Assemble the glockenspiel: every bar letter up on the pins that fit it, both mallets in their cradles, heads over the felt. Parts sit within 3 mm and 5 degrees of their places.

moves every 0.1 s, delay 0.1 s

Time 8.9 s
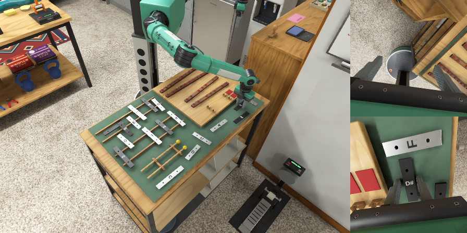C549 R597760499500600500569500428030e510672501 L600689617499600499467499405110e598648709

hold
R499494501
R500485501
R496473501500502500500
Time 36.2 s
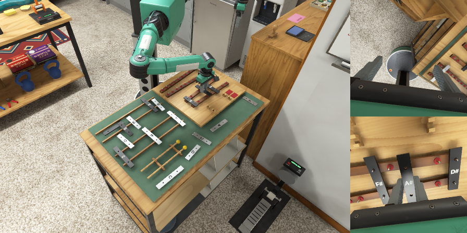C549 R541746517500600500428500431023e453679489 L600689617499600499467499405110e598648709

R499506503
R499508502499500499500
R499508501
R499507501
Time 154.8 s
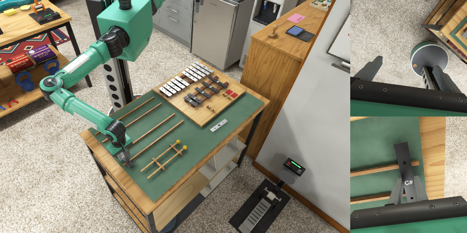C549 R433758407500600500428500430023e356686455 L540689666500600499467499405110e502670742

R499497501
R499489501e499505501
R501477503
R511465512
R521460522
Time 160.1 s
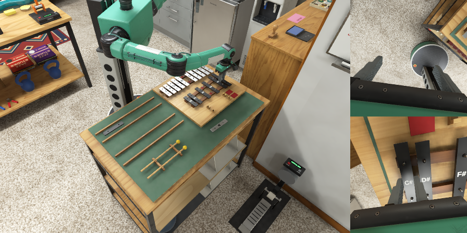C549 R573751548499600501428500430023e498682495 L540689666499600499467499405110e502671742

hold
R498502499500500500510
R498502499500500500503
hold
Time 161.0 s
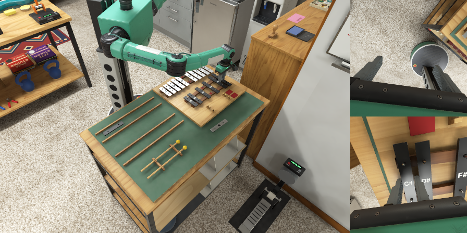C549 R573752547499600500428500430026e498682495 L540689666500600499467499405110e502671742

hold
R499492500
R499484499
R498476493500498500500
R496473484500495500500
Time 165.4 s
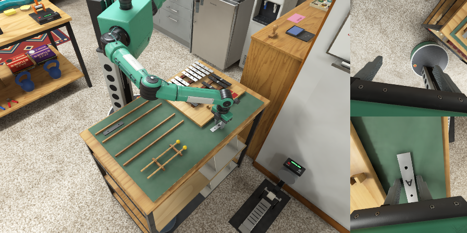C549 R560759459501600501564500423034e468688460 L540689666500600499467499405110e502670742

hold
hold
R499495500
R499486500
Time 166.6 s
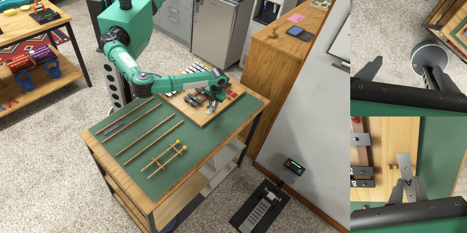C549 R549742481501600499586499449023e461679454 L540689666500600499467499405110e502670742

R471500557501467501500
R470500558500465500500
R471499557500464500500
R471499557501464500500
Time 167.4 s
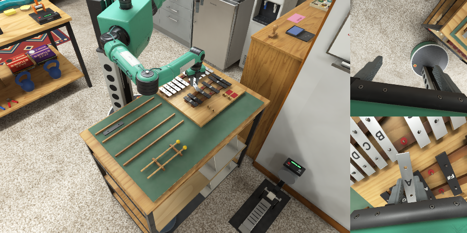C549 R527742525500600499593500537023e467678458 L540689666499600499467499405110e502670742

R476506546501480500500
R482506534500486500500
R488505520500492500500
R494502508501496500500
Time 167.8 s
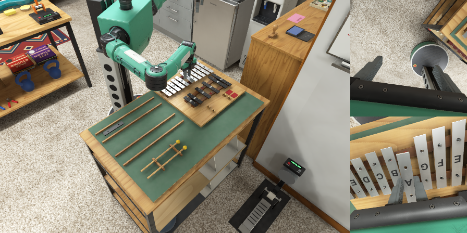C549 R516745547501600499574500567023e476679466 L540689667500600499467499405110e502671742

hold
hold
R499499500
R499500501
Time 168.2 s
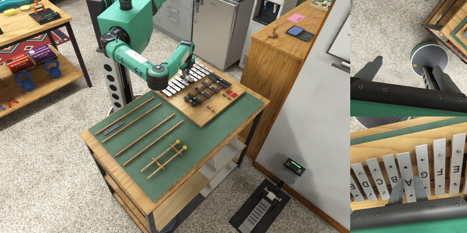C549 R514746550501600500572500570023e477679466 L540689666500600499467499405110e502671742

R498503502
R498507501
R498510500
R499510500
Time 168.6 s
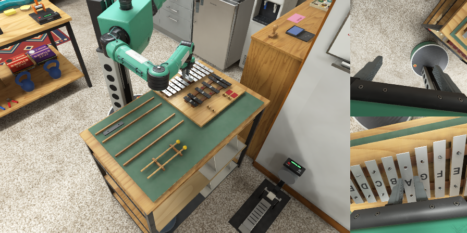C549 R514747550501600500572500570023e477680467 L540689666500600499467499405110e502671742

R499508500
R499505500
hold
hold
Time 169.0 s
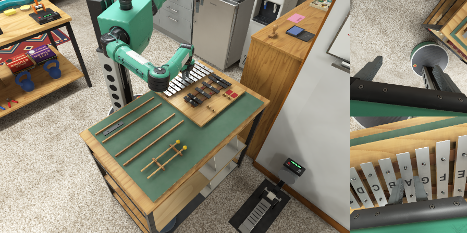C549 R514751550501600500572500570023e478682467 L540689666499600499467499405110e502671742

hold
R498500499500500500510
R498500499500500500503
hold
R499499500
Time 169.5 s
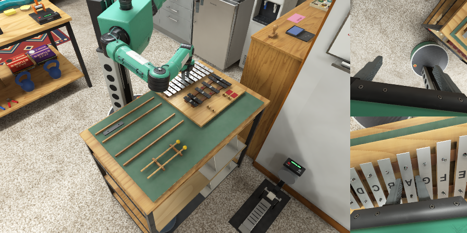C549 R514751550501600499572500570028e478682467 L540689666500600499467499405110e502671742

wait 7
R499500499
hold
hold
R498499499
hold
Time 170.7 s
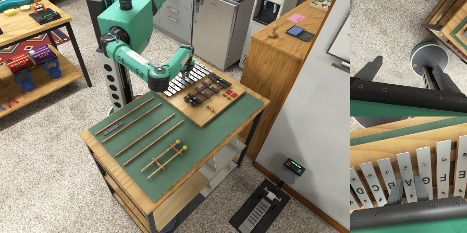C549 R514751550501600499572500570026e478683467 L540689666500600499467499405110e502671742

R499498499
R499492499
R499485499
R496478495500501500500
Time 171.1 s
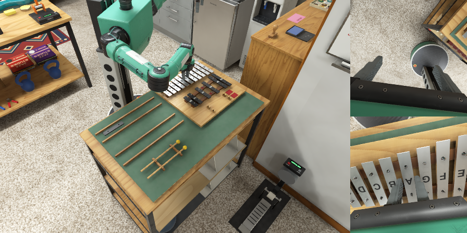C549 R514749550501600499572500570026e477682467 L540689666499600499467499405110e502671742

R491474488500503500500
R480480472500508500500
R469489456500512500500e455493467
R463496447500515500500e443496463
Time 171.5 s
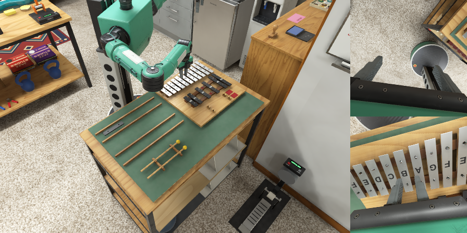C549 R509741542501600499577500564026e471677462 L540689667499600499467499405110e502671742

R461498447500517500508
R460499448500518501500
R459500449500519501500
R458499450499521501500
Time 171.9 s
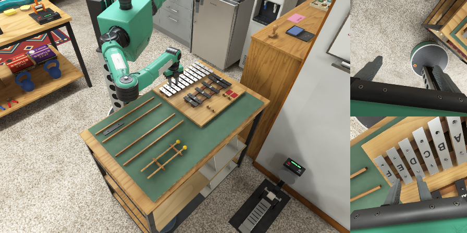C549 R492740520501600500590499543034e444677446 L540689666500600499467499405110e502670742

R457499451499523500500
R456499452500525500500
R454499452500526501500
R453499454499525501500
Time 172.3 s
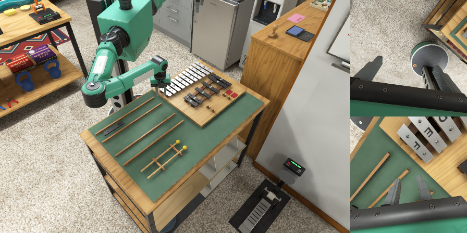C549 R474740500501600500600499509034e409680440 L540689666499600499467499405110e502670742

R453500455499526501500
R451500456499525501500
R450499458499524500500e422510532 Le501499499
R449499460499523500500e427514538
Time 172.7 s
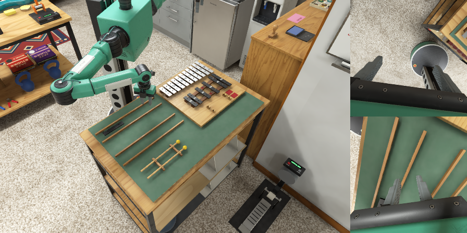C549 R454740481500600500596500473034e372683446 L540689666499600499467499405110e502670742

R448499461500522500500
R446501463500520501500
R445503466499518501500
R446506469499516501500e454506547
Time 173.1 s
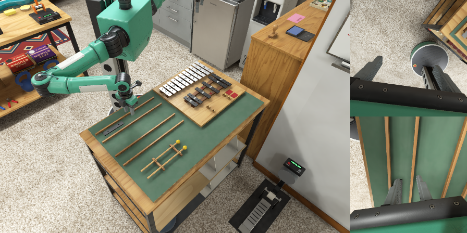C549 R432741466500600500583500444034e343687465 L540689666500600499467499405110e502670742

R448509472499515501500e463506544
R459511480500512500500
R471510487500509500500
R485506494
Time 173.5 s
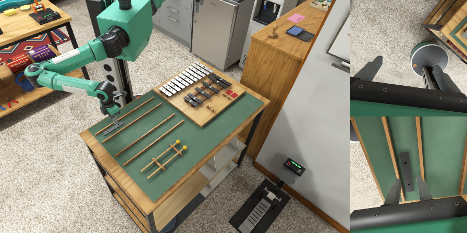C549 R413745456501600501570500429034e326689483 L540689666500600499467499405110e502670742

hold
hold
R500499500
hold
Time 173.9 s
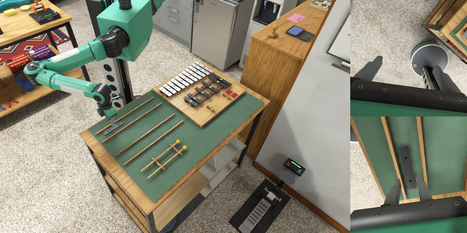C549 R411746455500600500569500427034e324689486 L540689666500600499467499405110e502670742

hold
hold
R500499501
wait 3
R501501503496500504497
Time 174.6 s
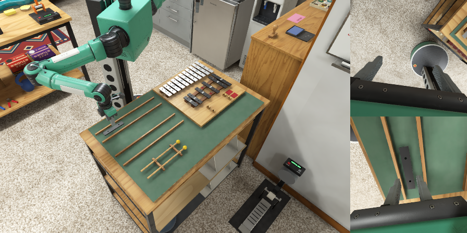C549 R411746455500600500569500427034e325689486 L540689666500600499467499405110e502670742

R505503506492500508500
R511505511490500511500e518492473
R516507515489500512500e529492463
R519511518488500512500e539492456
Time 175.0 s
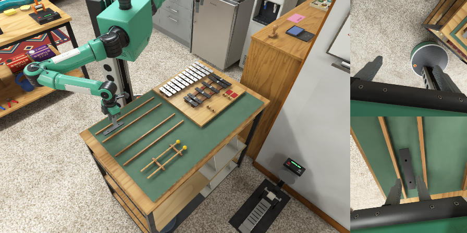C549 R414747457490599491569500427031e329686479 L540689666500600499467499405110e502670742

R519515518489500511500e545494455
R512516513492500508500
R505515507495500505500
R500509503
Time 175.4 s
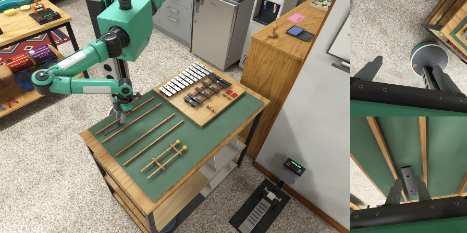C549 R421753463475594476568500427031e345684462 L540689666500600499467499405110e502670742

hold
hold
hold
R499503499
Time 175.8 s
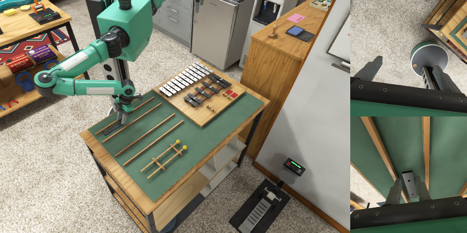C549 R421755464473593474568500427031e348683460 L540689666500600499467499405110e502670742

R499506499
R499507500
R499507500
R499505500
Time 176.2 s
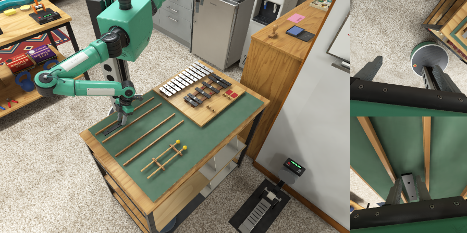C549 R421758464473593475568500427031e349683460 L540689666500600499467499405110e502670742

R499503500
hold
hold
hold
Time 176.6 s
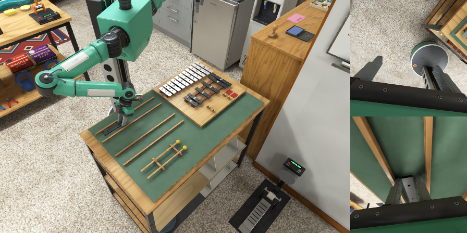C549 R421759463473593475568500427031e349682459 L540689666500600499467499405110e502670742

R499500501
R499501501500500500484
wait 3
R500499500
R500498500
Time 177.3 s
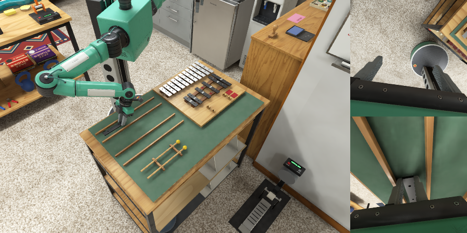C549 R421760464473593475568500427023e349682459 L540689666500600499467499405110e502670742

R499495500500500500490
R499490501502500498500
R500485501504500496500
R501481501506500493500e478505517
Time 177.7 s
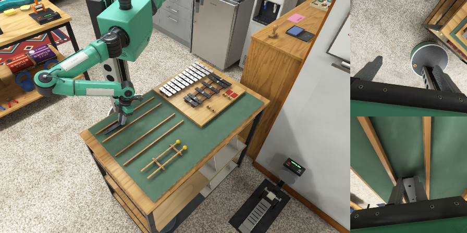C549 R421757464475594477568500427022e348682460 L540689666499600499467499405110e502670742

R501479502509500490500e475508523
R501478502511500488500e472511527
R501477502512500487500e475511527
R502477503513501486500e478514526
